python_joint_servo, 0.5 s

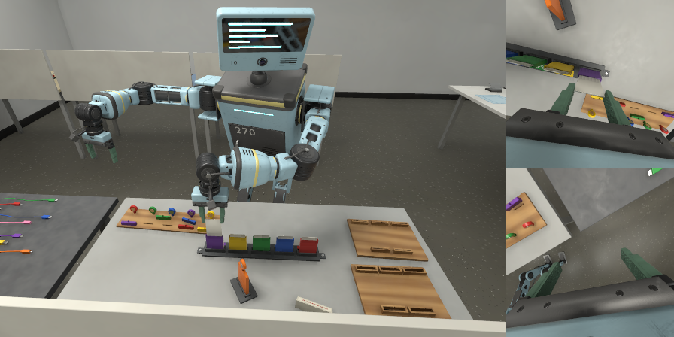R joints 112 86 -88 88 90 -92 1, 407 -603 197, 0 0 -100, 1 -100 0, 110. L joints 102 5 -77 67 77 -97 77, 558 2 167, 0 0 -100, 29 -96 0, 53. Torso joints 453. Base. Camera 1147 351 816, -79 -28 -55, -34 94 1
right.servo_j([1.952, 1.508, -1.543, 1.540, 1.569, -1.611, 0.021])
right.gripper.move(0.110)
left.servo_j([1.772, 0.087, -1.342, 1.162, 1.336, -1.698, 1.339])
left.gripper.move(0.053)
torso.move(0.453)
base.move(0.000, 0.000, 0.000)

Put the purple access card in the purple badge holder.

right.servo_j([1.953, 1.509, -1.542, 1.541, 1.569, -1.612, 0.021])
left.servo_j([1.698, 0.084, -1.401, 1.133, 1.293, -1.600, 1.322])
left.gripper.move(0.049)
